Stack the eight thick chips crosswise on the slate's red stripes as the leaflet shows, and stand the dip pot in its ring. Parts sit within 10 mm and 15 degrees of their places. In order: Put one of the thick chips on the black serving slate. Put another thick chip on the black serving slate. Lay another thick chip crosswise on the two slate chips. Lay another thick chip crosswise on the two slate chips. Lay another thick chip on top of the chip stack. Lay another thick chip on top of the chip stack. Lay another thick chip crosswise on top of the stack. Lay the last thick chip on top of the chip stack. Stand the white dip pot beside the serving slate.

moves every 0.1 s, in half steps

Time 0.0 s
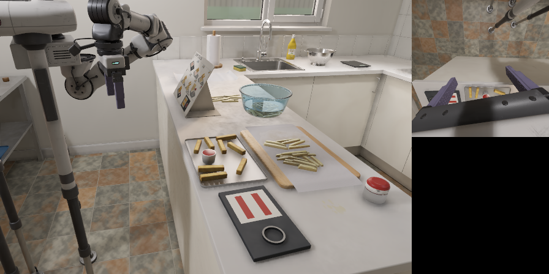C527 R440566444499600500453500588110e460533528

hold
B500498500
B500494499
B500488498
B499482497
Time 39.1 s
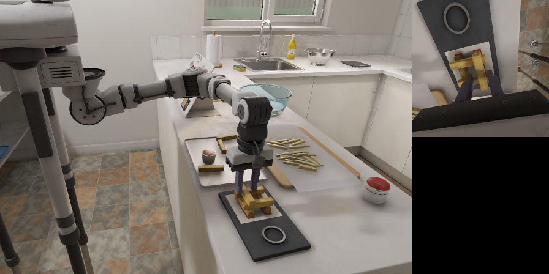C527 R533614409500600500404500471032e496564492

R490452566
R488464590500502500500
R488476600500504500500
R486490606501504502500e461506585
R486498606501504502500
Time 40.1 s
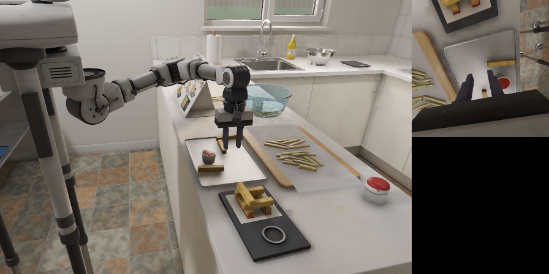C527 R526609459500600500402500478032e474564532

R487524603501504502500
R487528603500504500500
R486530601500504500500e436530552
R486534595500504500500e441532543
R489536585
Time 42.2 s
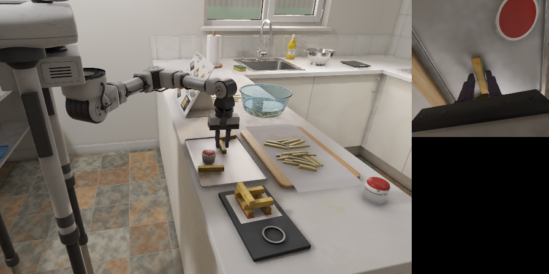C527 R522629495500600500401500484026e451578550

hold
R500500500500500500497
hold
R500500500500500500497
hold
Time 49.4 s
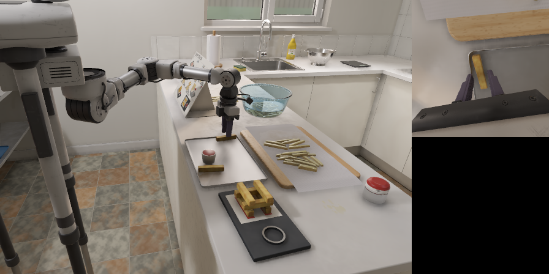C527 R527626515500600500536500407032e445569552

R500524500
R500512500500500500497
hold
R500500500500500500497
hold
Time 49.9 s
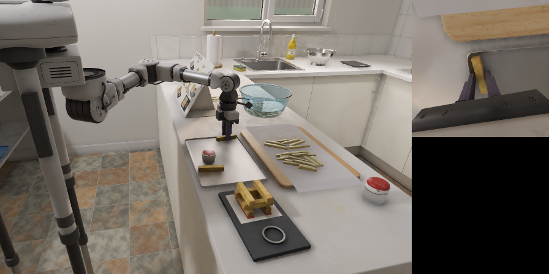C527 R527629515500600500536500407023e445571553

R500500500500500500497
hold
R500500500500500500497
hold
R500500500500500500497
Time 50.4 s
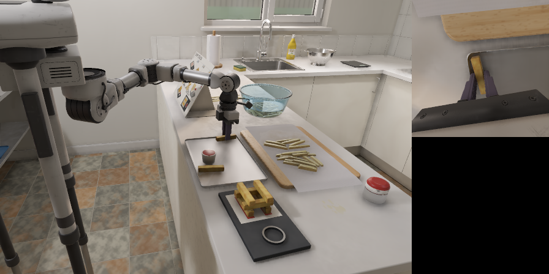C527 R527629515500600500536500407018e445571553

R501498497
R502484489
R503466473
R507456444
R510454417500502500500
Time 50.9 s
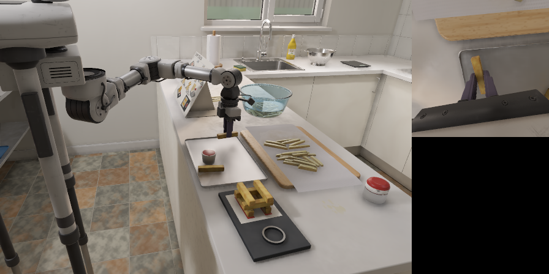C527 R528622506500600500536500407017e448568551

R514458401
R513464393500502500500
R514468388500502500500
R515472386500504500500
R515476386
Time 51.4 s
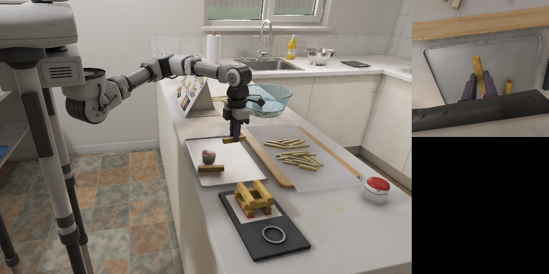C527 R532613478500600501534501406017e463561540

R515478386e566490441
R515480386499502498500
R515482386
R515484386500504500500
R515484386
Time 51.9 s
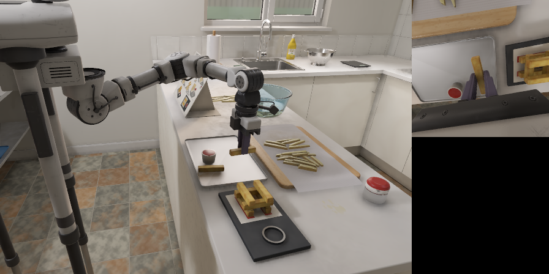C527 R535609451500600501532501405017e480558522

R514486384
R514490384499502498500
R514492384
R515494386500504500500
R515498390
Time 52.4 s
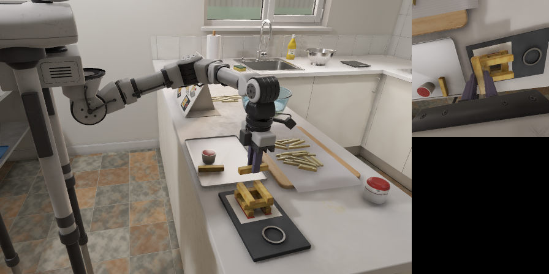C527 R539606418499600501530501404017e492556498

R512504400
R510512424497502499500
R507518450
R504514475
hold
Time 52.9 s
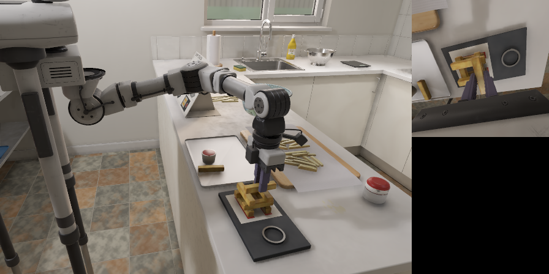C527 R541609403499600500529500404017e497557482

hold
hold
R501510502
R501522502
R501524502
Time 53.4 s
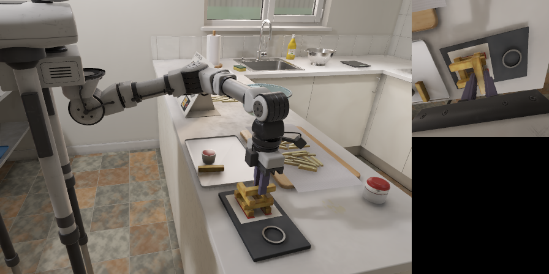C527 R541612403500600500529500404017e497559482

R500516500500500500515
hold
hold
hold
hold
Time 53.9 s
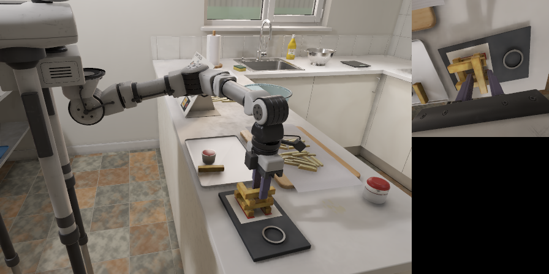C527 R541613403500600500529500404032e497559482

hold
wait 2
R497482503
R493464511500502500500
R484450532499504498500
R470452552500506500497e481478558
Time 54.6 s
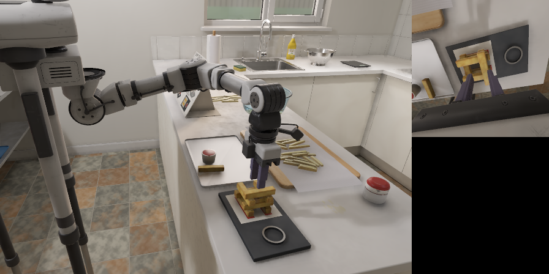C527 R538606407501600500527500404032e496556486

R457468574500506500500e476488579
R450488585501508502500
R448506590501508502497
R447518588501508502500
R449526587501508502500
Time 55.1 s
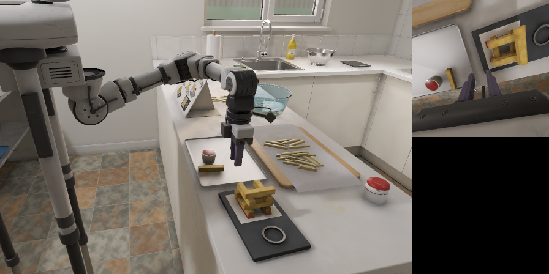C527 R525605429501600500520500402026e488555509

R451532586501508502500
R450538585501508502500
R451544580500508500500
R455548574500508500500e448532573
R462550565501508502500e453534562
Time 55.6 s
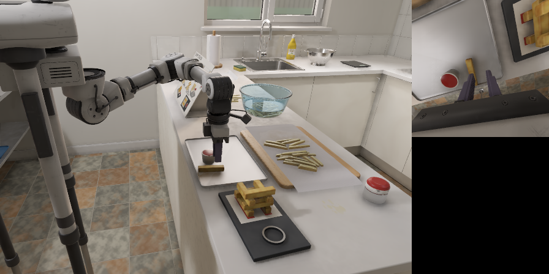C527 R513616450501600500513500401026e474560530

R472546546501508502500e467532542
R483538528501506502500e479522525
R492520514
hold
R500500500500500500500
hold
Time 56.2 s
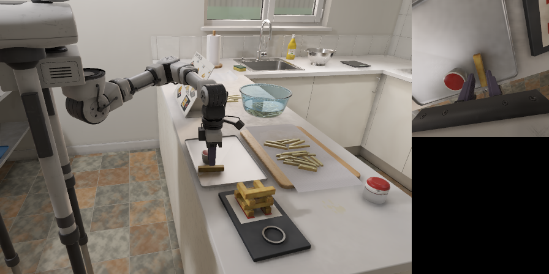C527 R510622456500600500509500400026e469565536

R500504500500500500497
R500518500
R501532497
R501534497500500500497
R502524499
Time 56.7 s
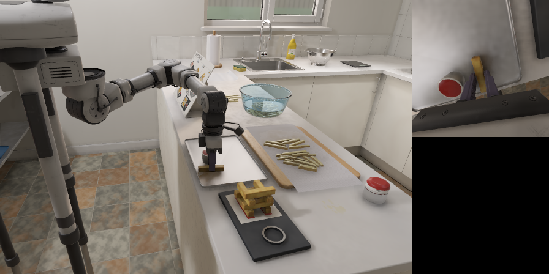C527 R511628456500600500510500400020e470567536

R500512500500500500497
hold
R500502500500500500497
hold
R500498500
R502484495
R507466489500498500500
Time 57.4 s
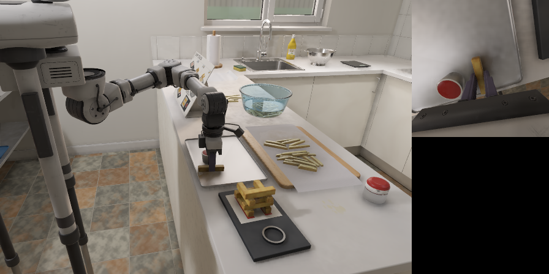C527 R511628455500600500510500400017e470567536

R518448474500496500500
R529440457500494500500
R538442441500492500500
R546448434500490500500
R550454428500490500500
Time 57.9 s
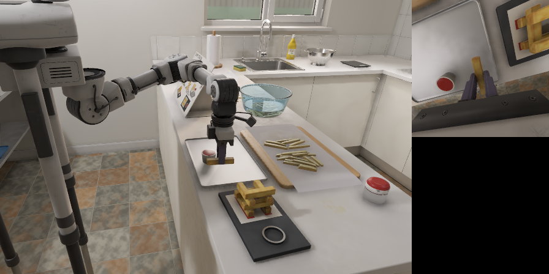C527 R519614444500600500516500401017e479560525

R549460426500490500500
R551466424499490498500
R552472423499490498500
R551480425499492498500
R547490431500492500500e533504424
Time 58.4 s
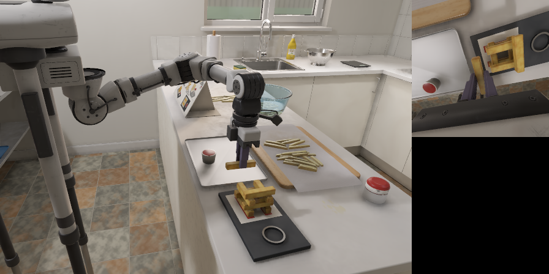C527 R532605424500600500524500403017e490555504

R536506448500492500500
R522518466499494498500
R512514485
hold
R500502500
